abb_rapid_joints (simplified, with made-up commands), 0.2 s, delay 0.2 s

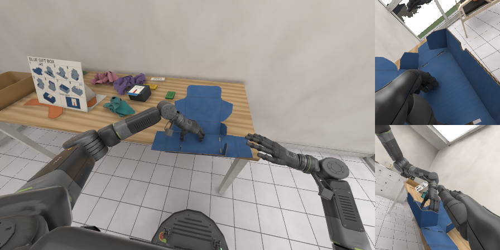R joints 5 32 9 100 112 -80 -65, 382 -215 876, 9 71 -69, 30 65 70, 28, tips 55 104 74, 26 140 101, 5 153 102, -17 145 98, -40 123 86. L joints 59 33 -65 89 84 -63 -38, 479 62 817, 1 -2 -100, -14 99 -2, 81, tips 15 1 124, 21 -94 125, 4 -95 125, -12 -95 122, -27 -94 107. Torso joints 270. Base. Head 10 45. Camera 97 13 1358, 66 12 -74, 17 -99 -1
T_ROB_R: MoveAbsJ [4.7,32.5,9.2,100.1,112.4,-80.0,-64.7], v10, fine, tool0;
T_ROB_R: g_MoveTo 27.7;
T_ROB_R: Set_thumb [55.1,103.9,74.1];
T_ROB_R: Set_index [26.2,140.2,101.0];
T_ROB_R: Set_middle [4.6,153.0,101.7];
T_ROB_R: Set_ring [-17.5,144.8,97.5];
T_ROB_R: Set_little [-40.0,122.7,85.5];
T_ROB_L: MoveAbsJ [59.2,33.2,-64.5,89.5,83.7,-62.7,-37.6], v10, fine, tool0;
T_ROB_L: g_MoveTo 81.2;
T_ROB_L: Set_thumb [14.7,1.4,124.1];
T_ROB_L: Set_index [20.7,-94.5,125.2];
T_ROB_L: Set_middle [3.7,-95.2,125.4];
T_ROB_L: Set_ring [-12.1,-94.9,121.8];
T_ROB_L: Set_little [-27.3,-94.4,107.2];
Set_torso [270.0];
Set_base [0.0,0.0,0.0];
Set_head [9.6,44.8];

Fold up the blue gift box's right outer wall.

T_ROB_R: MoveAbsJ [4.0,29.6,11.3,98.3,114.7,-82.7,-75.9], v60, fine, tool0;
T_ROB_R: g_MoveTo 27.9;
T_ROB_R: Set_thumb [55.3,103.8,74.2];
T_ROB_R: Set_index [26.5,143.1,97.2];
T_ROB_R: Set_ring [-18.1,144.9,97.4];
T_ROB_R: Set_little [-39.7,122.3,85.0];
T_ROB_L: MoveAbsJ [58.6,32.7,-65.4,88.1,83.5,-63.1,-38.7], v60, fine, tool0;
T_ROB_L: g_MoveTo 66.2;
T_ROB_L: Set_thumb [10.8,-5.8,124.5];
T_ROB_L: Set_index [20.8,-94.2,125.2];
T_ROB_L: Set_middle [5.7,-89.2,126.4];
T_ROB_L: Set_ring [-12.1,-95.4,121.8];
T_ROB_L: Set_little [-27.5,-96.4,106.4];
Set_base [0.0,0.1,0.0];
Set_head [9.5,44.7];
